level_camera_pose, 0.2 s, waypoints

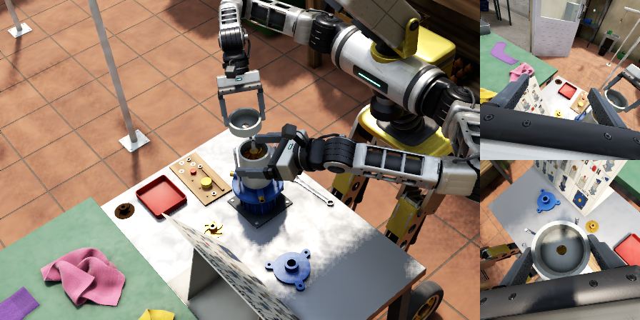R -97 1120 1240, 8 83 -55, -99 0 -15, 86. L -70 985 972, -87 31 39, 41 0 91, 96. Base. Camera 1438, -7 71 70, 100 10 0
R476780560508583445401500485086 L482746493413531539541500591096 B500500500

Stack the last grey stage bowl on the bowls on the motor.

R477780558508583445401500485081
